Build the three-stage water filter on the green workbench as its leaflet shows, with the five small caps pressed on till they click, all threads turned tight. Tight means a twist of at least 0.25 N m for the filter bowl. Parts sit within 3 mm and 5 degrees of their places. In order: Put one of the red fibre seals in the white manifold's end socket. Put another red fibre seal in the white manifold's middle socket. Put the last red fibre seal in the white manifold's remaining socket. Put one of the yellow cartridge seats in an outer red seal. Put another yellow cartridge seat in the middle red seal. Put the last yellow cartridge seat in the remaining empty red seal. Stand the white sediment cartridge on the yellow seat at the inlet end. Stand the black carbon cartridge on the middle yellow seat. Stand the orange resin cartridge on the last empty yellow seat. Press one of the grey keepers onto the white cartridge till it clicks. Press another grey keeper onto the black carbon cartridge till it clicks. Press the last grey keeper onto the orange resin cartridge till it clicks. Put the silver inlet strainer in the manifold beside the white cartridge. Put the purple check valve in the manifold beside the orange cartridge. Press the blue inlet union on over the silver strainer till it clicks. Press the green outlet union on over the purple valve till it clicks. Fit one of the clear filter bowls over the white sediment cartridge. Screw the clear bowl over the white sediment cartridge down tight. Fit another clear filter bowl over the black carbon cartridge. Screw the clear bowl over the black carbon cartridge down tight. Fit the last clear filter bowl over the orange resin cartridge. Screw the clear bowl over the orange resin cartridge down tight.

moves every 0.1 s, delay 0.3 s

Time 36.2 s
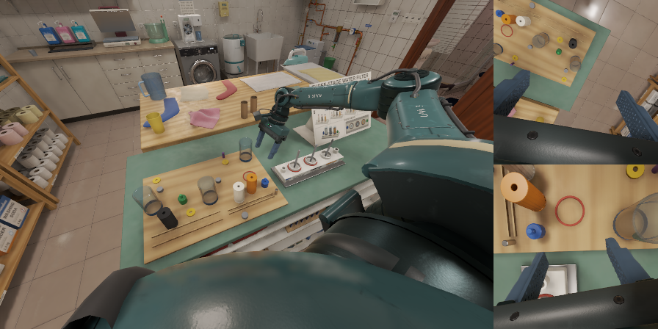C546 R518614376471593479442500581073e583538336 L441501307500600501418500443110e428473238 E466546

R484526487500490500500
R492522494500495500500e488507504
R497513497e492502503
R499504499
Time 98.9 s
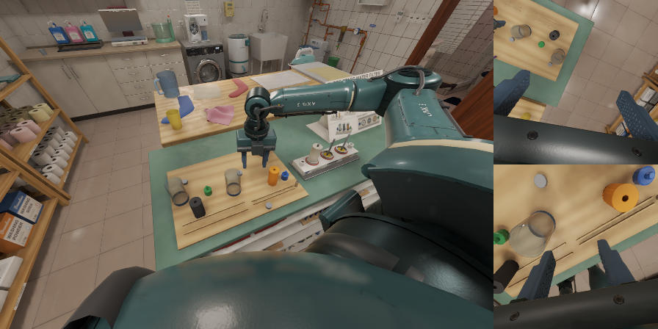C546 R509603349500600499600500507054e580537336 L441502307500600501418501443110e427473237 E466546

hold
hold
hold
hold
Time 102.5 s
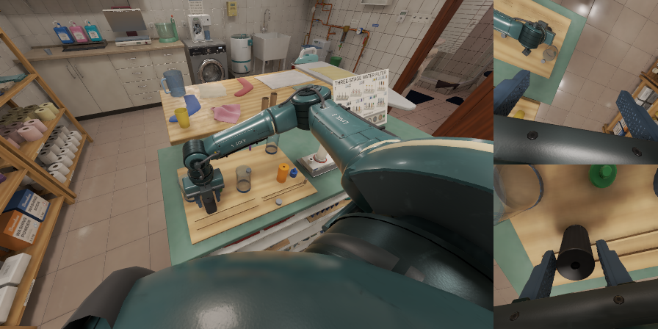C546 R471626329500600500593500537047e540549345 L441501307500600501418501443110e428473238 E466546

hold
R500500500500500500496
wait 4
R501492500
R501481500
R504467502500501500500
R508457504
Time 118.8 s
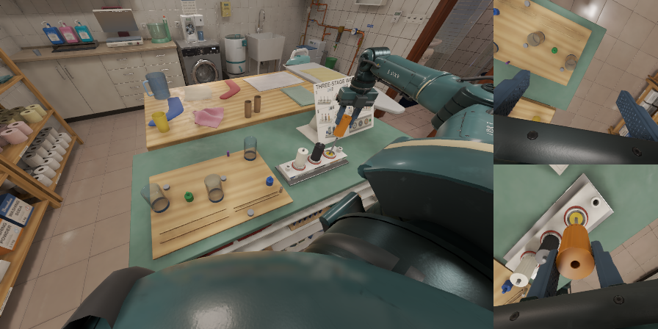C546 R598591393500600499599499490040e604539320 L441502307500600501418501443110e428474238 E466546

R500505500
R500503500
hold
hold
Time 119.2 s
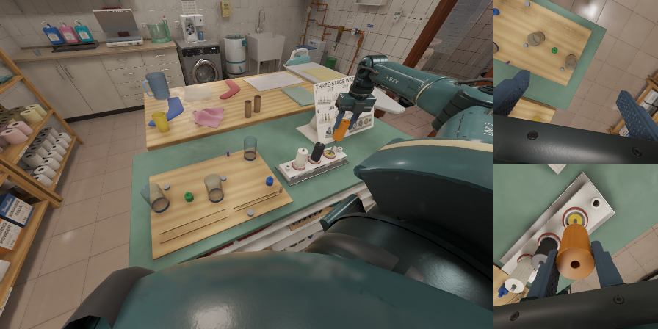C546 R598596393500600499599500490040e604539319 L441502307500600501418501443110e428474238 E466546

hold
hold
R500499500
hold
hold
R500499500
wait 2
R500511500
R500523499
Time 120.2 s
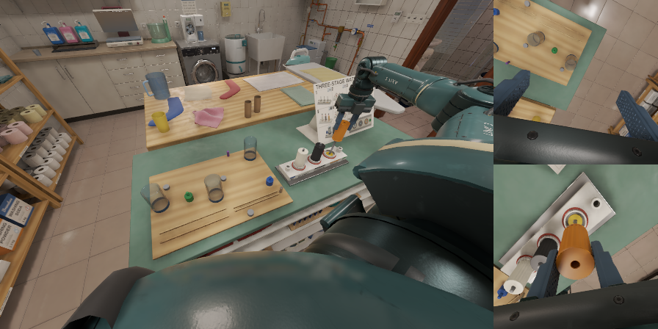C546 R598596393500600499599500490040e604539319 L441502307500600501418500443110e428474238 E466546

R500530499
R500531499
R500531499
R501528499
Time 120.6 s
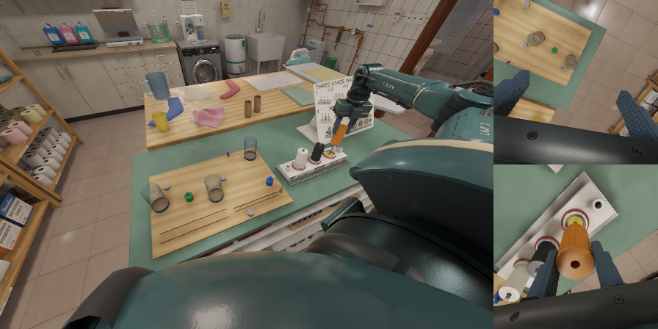C546 R598602393500600499599500490040e604540320 L441502307500600501418501443110e428474238 E466546

R501521499
R500513499500500500510
R500506499500500500509
hold
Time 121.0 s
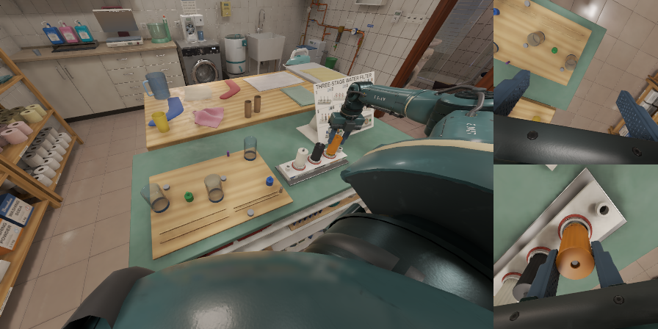C546 R598615393499600499599500490040e602542321 L441502307500600501418501443110e428474238 E466546

hold
R500499500
R499490499500499500500
R497480497500497500500
R488471491500494500500
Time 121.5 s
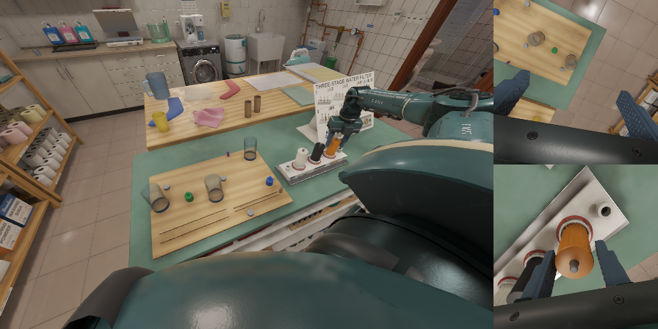C546 R598617393500600499599500490049e602543322 L441502307500600501418501443110e428474238 E466546

R478468484500492500500
R466477477500491500500
R453488473501490501500
R454498468500491501500
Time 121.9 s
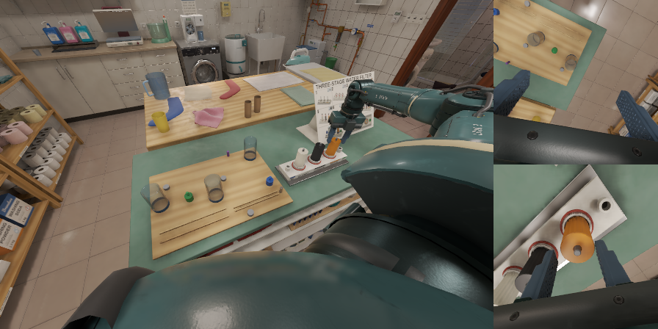C546 R596610391500600499600500494049e604541319 L441502307500600501418500443110e428474238 E466546

R456502466499491501490
R456503466499491501500
R455504466499491501500
R455504466499491500500
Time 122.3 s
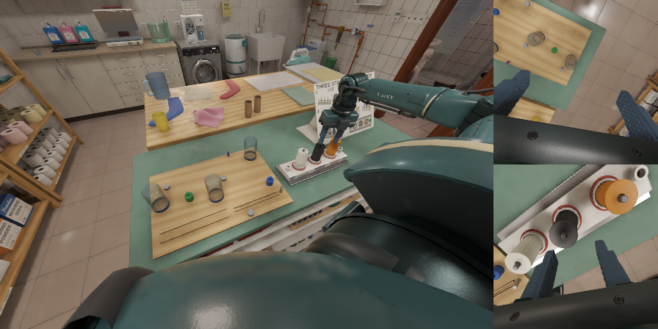C546 R580604379500600500600500508049e610539312 L441502307500600500418501443110e428474238 E466546

R456503465500491500500
R456503465500491501500
R456503466499491501500
R455503466499491500500
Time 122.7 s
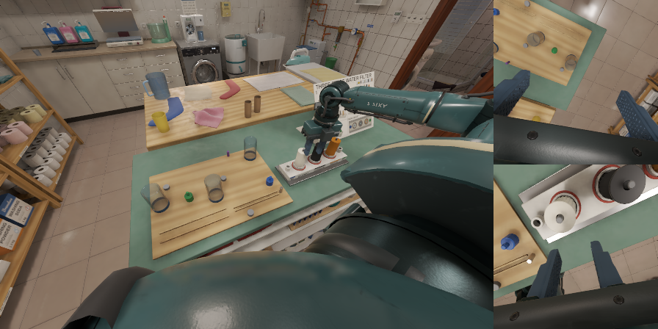C546 R561605365501600500598499521039e610539311 L441502307500600501418500443110e428474238 E466546

R456503467499491500500
R456503467499491501500e480503522 Le500500499
R457503466500491501500e476502525
R457502467500491500500
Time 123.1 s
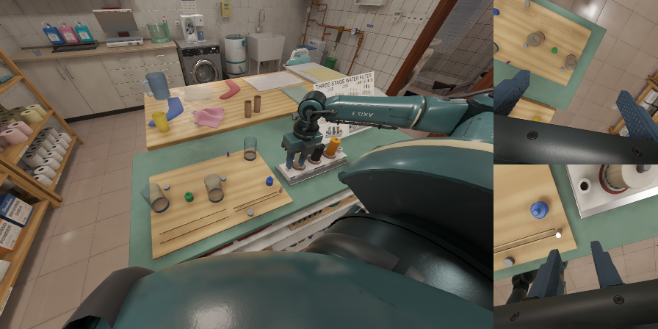C546 R542606351501600500594499534039e607540316 L441502307500600501418500443110e428474238 E466546

R457505466499491500500
R458511468500491500500
R463520471500491500500
R473532479500492501500
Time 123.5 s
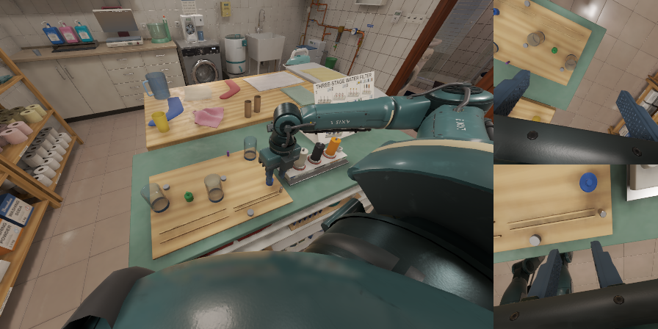C546 R524607337501600500589499546039e596541327 L441501307500600501418500443110e428473238 E466546

R484540487500495501500
R494537494e487513504
R498527498
R500514500
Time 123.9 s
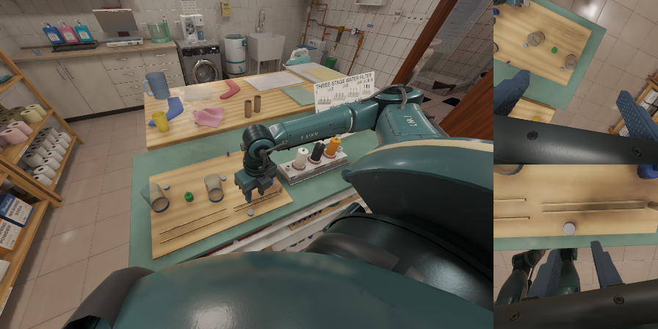C546 R508616325501600500582499557039e580547337 L441501307500600501418500443110e428473238 E466546

hold
hold
hold
R500509502499499500500
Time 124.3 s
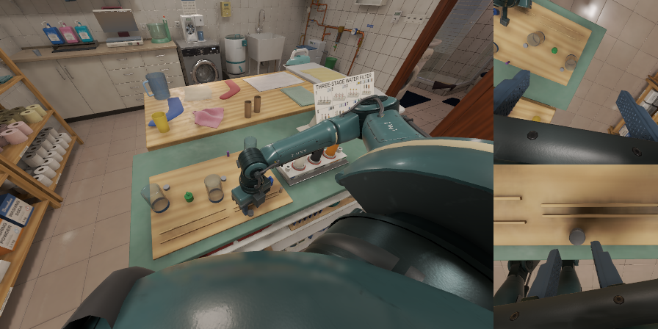C546 R506628324501600500581499559039e576552339 L441502307500600501418500443110e428473238 E466546

R500518504
R501521503
R500518501500500501500
R500513500
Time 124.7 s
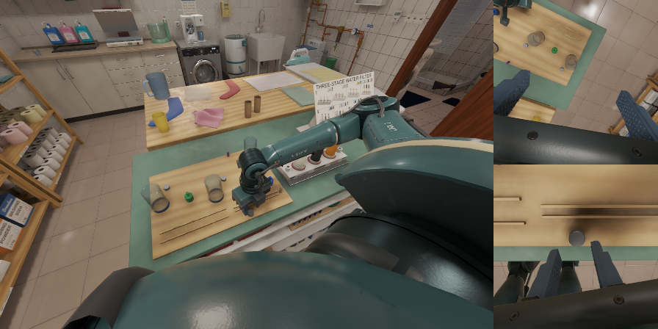C546 R506630324500600500581500559039e576553338 L441502307500600501418501443110e428474238 E466546

R500508500
R500504500
hold
hold
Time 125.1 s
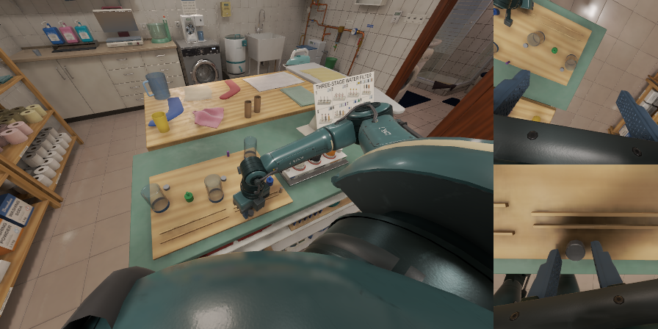C546 R506637325500600499581501559039e575556338 L441502307500600501418501443110e428473238 E466546

R500500500500500500474
hold
hold
hold
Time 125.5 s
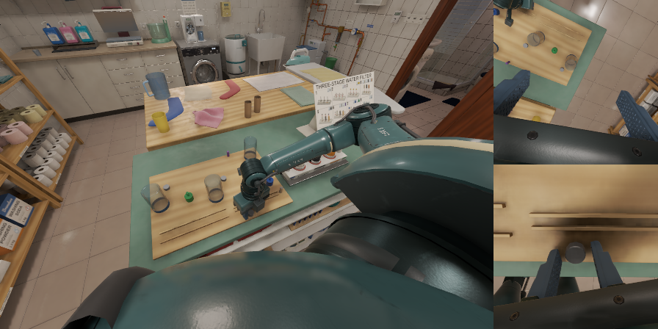C546 R506638325500600499581501559038e574556338 L441502307500600501418501443110e428473238 E466546

hold
hold
hold
hold
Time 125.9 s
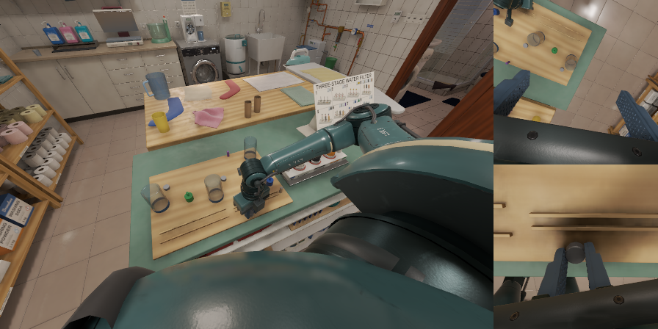C546 R506638325500600499581501559023e574556338 L441502307500600501418500443110e428473238 E466546

R501492501
R503482503
R508471509500502500500
R515465515500504500500
R523464523500505500500
R529468529500506499500
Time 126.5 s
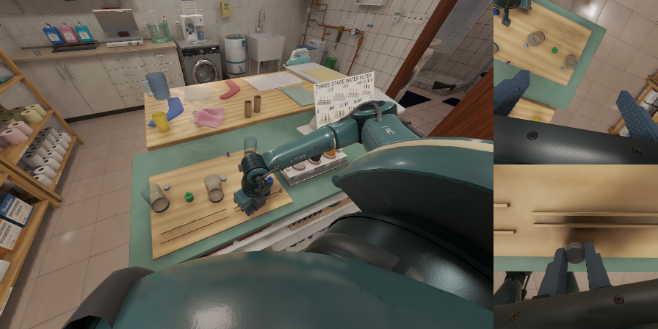C546 R508631327500600500581501558023e578553337 L441502307500600501418501443110e428474238 E466546

R532473533500508499500
R534478535500509500500
R535481536500510500500
R536483536500510499500
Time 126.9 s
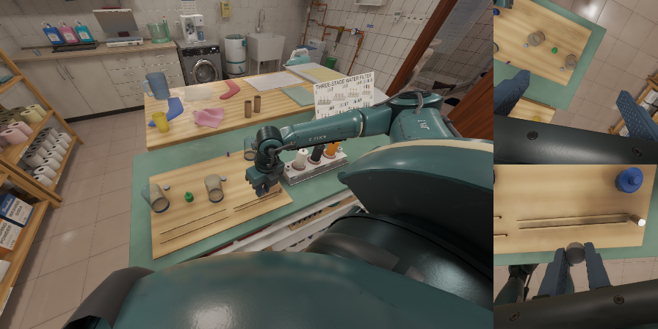C546 R518619336500600500585500552023e588547332 L441502307500600501418501443110e428474238 E466546

R536484536500510499500
R536484536500510500500
R536483537500510500500
R536483537500510500500
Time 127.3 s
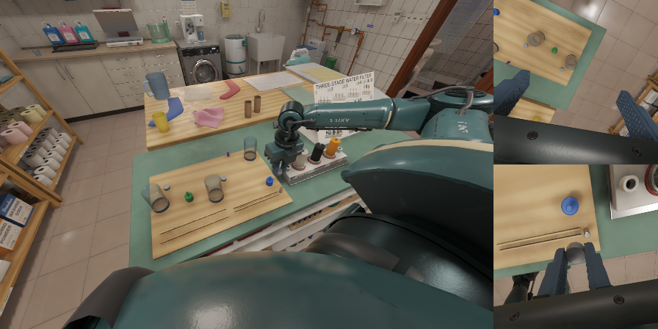C546 R533610351500600499592501539023e599542324 L441502307500600501418501443110e428474238 E466546

R534485535500510499500
R531486531500509499500
R525489525501507500500
R518492517501505500500
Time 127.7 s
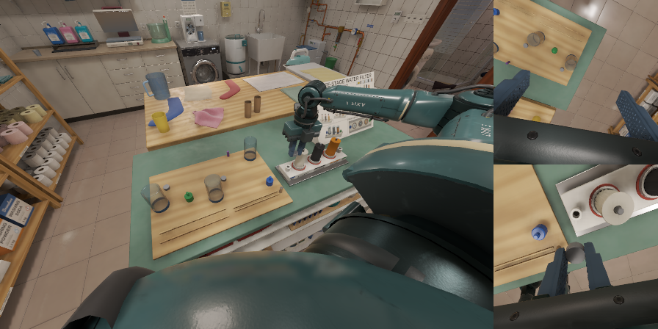C546 R549603366499600499597501525023e604540319 L441502307500600501418501443110e428473238 E466546

R509496509
hold
hold
hold
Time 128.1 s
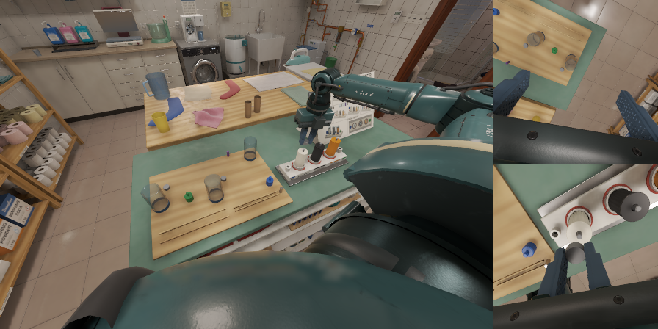C546 R559599376499600499599501515023e605540318 L441502307500600501418501443110e428473238 E466546

R500500500
hold
R501505500
R502513500499500500500
R503518501
R502517501
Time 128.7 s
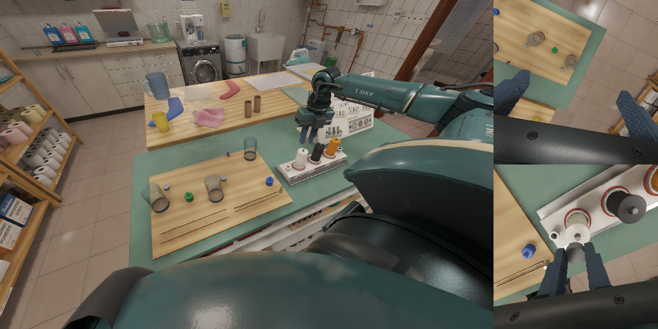C546 R559599376499600499599501515023e605540318 L441502307500600501418501443110e428473238 E466546

R502513500
R501509500
R500506500
R500505500
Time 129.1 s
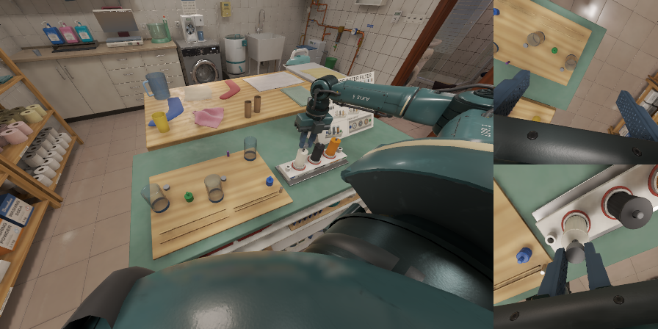C546 R559605376499600498599501515023e604541319 L441502307500600501418500443110e428474238 E466546

R500506500
hold
hold
hold
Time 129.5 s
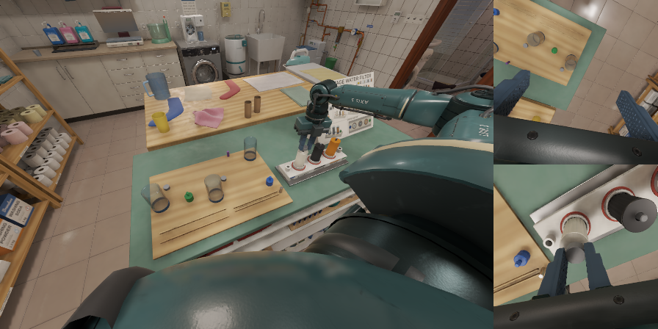C546 R560607376499600499599501515023e604541319 L441502307500600501418501443110e428474238 E466546

R501503500
R501507500
R501508500
R501510500
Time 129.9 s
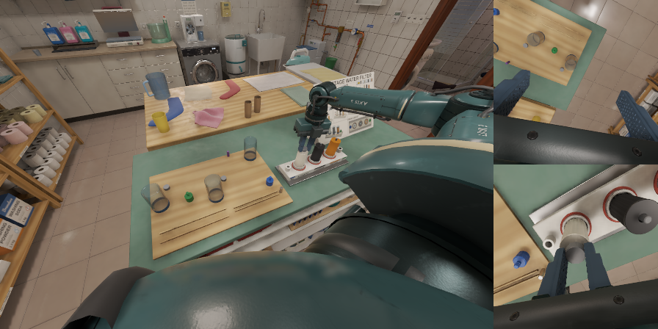C546 R560609376499600498599501515023e604541319 L441502307500600501418501443110e428474238 E466546

hold
hold
R501506500
R501503500
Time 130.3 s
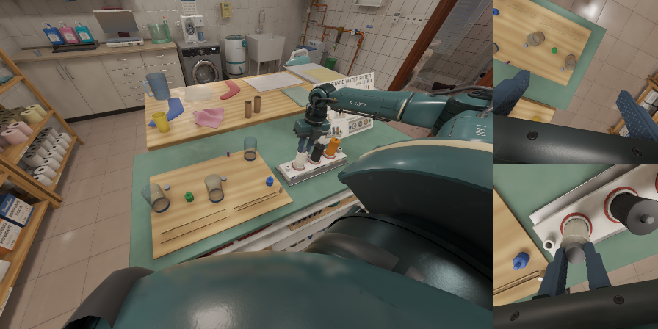C546 R560610377499600499599501515023e604541320 L441502307500600501418501443110e428474239 E466546

R501500500
R501497500
hold
hold
hold
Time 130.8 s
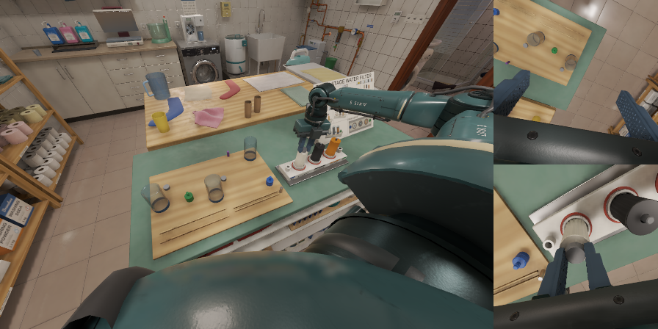C546 R559610376499600498599501515023e604541319 L441502307500600501418501443110e428474238 E466546

R500500499
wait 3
R500500500
hold
hold
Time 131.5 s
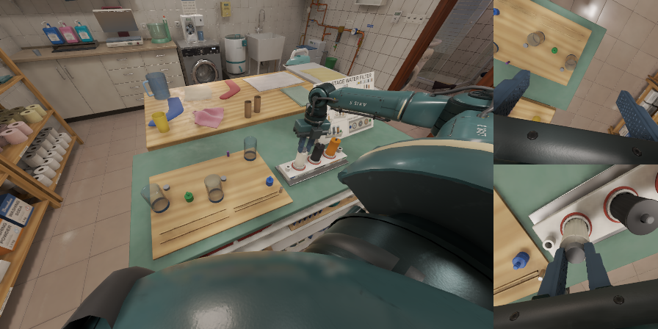C546 R559610376499600498599501515023e604541319 L441502307500600501418500443110e428473238 E466546

hold
R500500500500500500510
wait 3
R499498500
R496489499500501500500
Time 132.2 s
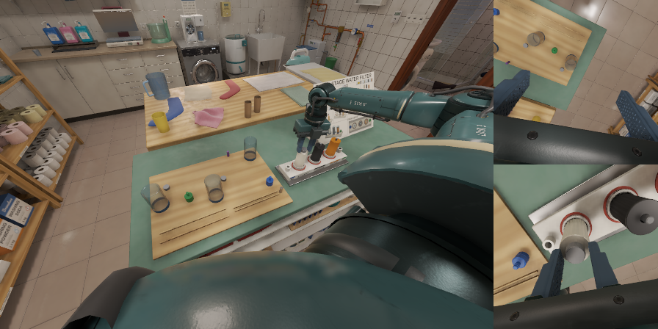C546 R559610376499600498599501515033e604541319 L441502307500600501418501443110e428474238 E466546

R489482499500502500500
R474483496500504500500
R459489494500505500500
R451496493500505500500
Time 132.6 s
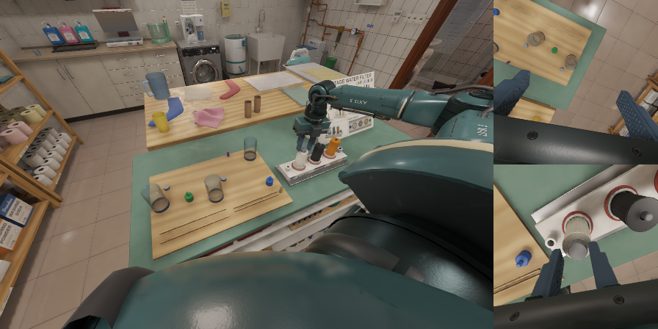C546 R558607376499600498599501514033e604541319 L441502307500600501418500443110e428474238 E466546

R449502492500505499505
R448505491500505500500
R447505492500505500500
R447504492501505500500
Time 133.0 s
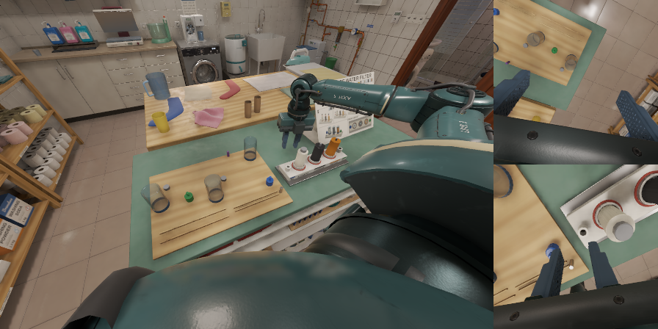C546 R541603374499600499600501507033e598542325 L441502307500600501418500443110e428473238 E466546

R448504492501505500500e465503520
R448504492500505500500
R448504492500505500500
R448505491500505500500
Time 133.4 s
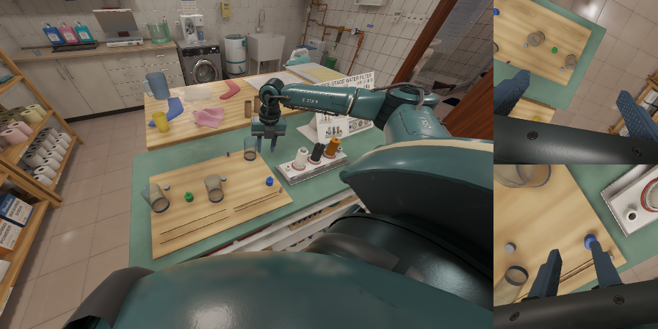C546 R518605370500600500600500500038e585545335 L441502307500600501418500443110e428473238 E466546

R449507492500506500500
R452515493501506500500
R458525493501505500500
R472535495500504501500
